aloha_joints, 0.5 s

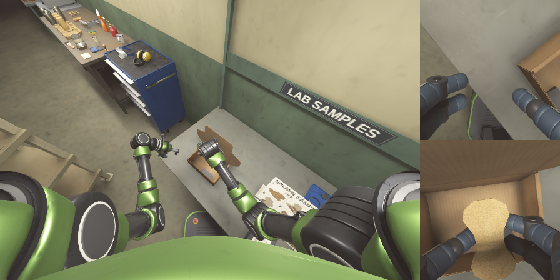R joints -35 2 105 -7 -70 165, 477 -3 193, 12 -25 -96, -71 -70 10, 24, tips 0 -20 145, 12 21 147, -12 21 146. L joints 17 1 103 47 -103 87, 491 245 186, 15 -8 -99, 7 -99 10, 44, tips 0 31 146, 12 -30 146, -12 -30 147. Torso joints 783. Base. Head 0 58. Camera 103 1 974, 53 0 -85, 0 -100 0
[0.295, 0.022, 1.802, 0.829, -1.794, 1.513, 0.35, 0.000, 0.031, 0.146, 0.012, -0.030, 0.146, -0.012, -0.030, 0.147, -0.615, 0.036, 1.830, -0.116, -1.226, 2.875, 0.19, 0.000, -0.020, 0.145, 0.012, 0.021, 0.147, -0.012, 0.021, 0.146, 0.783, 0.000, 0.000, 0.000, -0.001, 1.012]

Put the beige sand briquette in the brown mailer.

[0.295, 0.022, 1.802, 0.829, -1.795, 1.512, 0.35, 0.000, 0.031, 0.146, 0.012, -0.029, 0.147, -0.012, -0.030, 0.146, -0.576, 0.018, 1.659, -0.012, -0.978, 2.801, 0.07, 0.000, -0.006, 0.140, 0.012, 0.009, 0.143, -0.012, 0.011, 0.143, 0.783, 0.000, 0.000, 0.000, 0.000, 1.012]
